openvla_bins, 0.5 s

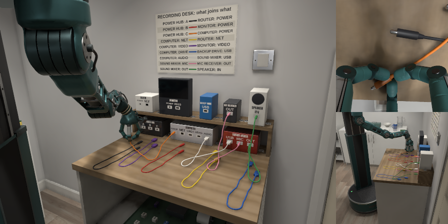R -194 146 1134, 2 97 26, -82 16 -54, 9, tips 0 -13 137, 11 6 136, -12 7 137. Base. Camera 430, -2 -97 -26

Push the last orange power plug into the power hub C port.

128 129 129 150 127 130 0 128 129 128 127 127 128 129 127 128 128 128 128
